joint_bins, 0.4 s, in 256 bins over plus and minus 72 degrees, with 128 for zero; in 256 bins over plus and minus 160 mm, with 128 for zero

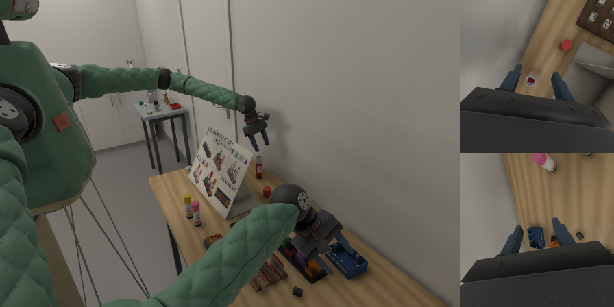R joints 43 61 -53 108 -142 71 123, 821 -446 210, 57 -15 -81, -82 -24 -53, 60. L joints 76 53 -91 98 -102 58 -15, 850 272 196, 27 -24 -93, -86 -49 -12, 60. Torso joints 810. Base. Camera 500 -892 756, 15 89 -44, 98 -20 -7

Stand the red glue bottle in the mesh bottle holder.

128 128 128 128 128 128 128 138 124 133 130 121 144 132 108 140 128 128 128 128
